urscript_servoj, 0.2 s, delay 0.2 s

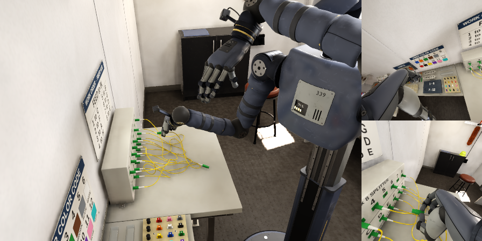R joints 4 14 18 113 -34 -106 101, 399 -522 1068, 34 -27 -90, -57 -82 4, 0, tips 16 36 106, 19 56 109, 6 45 63, -10 43 56, -22 42 51. L joints 128 6 -83 94 92 -97 88, 433 -85 1471, 0 0 -100, -100 0 0, 96, tips 15 12 123, 21 -106 124, 4 -106 125, -13 -107 122, -28 -104 102. Torso joints 911. Base. Camera 863 419 1787, -44 -73 -53, -84 54 -5
servoj([0.0663, 0.2489, 0.3134, 1.9641, -0.5869, -1.8504, 1.7643]) # right
rq_move(255) # right
set_thumb([0.016, 0.036, 0.106]) # right
set_index([0.019, 0.056, 0.109]) # right
set_middle([0.006, 0.045, 0.063]) # right
set_ring([-0.010, 0.043, 0.056]) # right
set_little([-0.022, 0.042, 0.051]) # right
servoj([2.2412, 0.0960, -1.4532, 1.6330, 1.6038, -1.6887, 1.5412]) # left
rq_move(0) # left
set_thumb([0.015, 0.012, 0.123]) # left
set_index([0.021, -0.106, 0.124]) # left
set_middle([0.004, -0.106, 0.125]) # left
set_ring([-0.013, -0.107, 0.122]) # left
set_little([-0.028, -0.104, 0.102]) # left
set_torso([0.911])
set_base([0.000, 0.000, 0.0000])

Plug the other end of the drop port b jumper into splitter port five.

servoj([0.1228, 0.3405, 0.3779, 1.7394, -0.4867, -1.6646, 1.7505]) # right
rq_move(253) # right
set_thumb([0.020, 0.054, 0.094]) # right
set_index([0.022, 0.036, 0.095]) # right
set_ring([-0.011, 0.043, 0.056]) # right
set_little([-0.021, 0.041, 0.052]) # right
servoj([2.2410, 0.0967, -1.4534, 1.6342, 1.6039, -1.6889, 1.5416]) # left
set_base([0.000, 0.000, 0.0004])
